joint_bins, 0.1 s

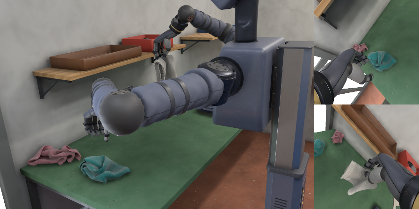R joints 105 50 -72 122 80 -91 60, 470 -148 409, 4 1 -100, 98 20 4, 0, tips 13 46 120, 23 59 126, 5 62 127, -13 53 122, -28 54 110. L joints 107 82 -112 126 76 -50 22, 459 289 213, 0 0 -100, -89 45 0, 41, tips 15 -19 124, 21 -75 125, 4 -75 125, -13 -75 122, -28 -78 109. Torso joints 728. Base. Camera -252 993 647, 53 -79 -32, -84 -54 -5

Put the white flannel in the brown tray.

132 124 129 122 128 123 131 0 128 128 128 128 128 128 128 128 128 128 128 128 128 128 128 128 128 128 128 128 128 128 110 128 128 128 128 128 128 128 128 128 128 128 128 128 128 128 128 128 128 128
